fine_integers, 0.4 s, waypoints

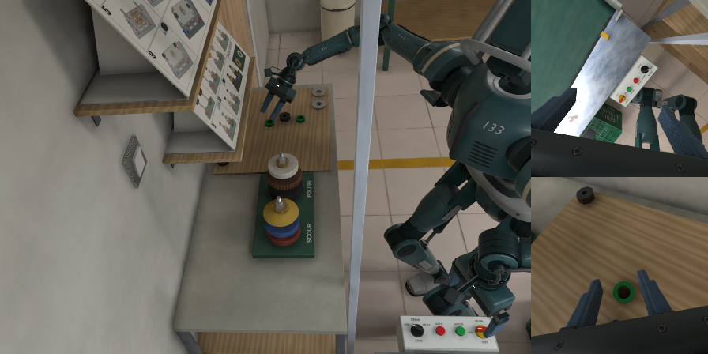R 496 -586 864, 67 23 -71, 32 -95 0, 48. L 349 361 1012, 0 0 -100, 0 -100 0, 110. Base. Camera 781 654 1906, -13 -66 -74, -94 31 -12
49575,-58562,86350,-27600,-4513,-11318,4753,34897,36050,101183,-31413,-21,-7,11000,0,0,0

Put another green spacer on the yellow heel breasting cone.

49549,-58463,82892,-27415,-4944,-11242,4753,34894,36056,101184,-31412,-21,-7,11000,4,-7,0
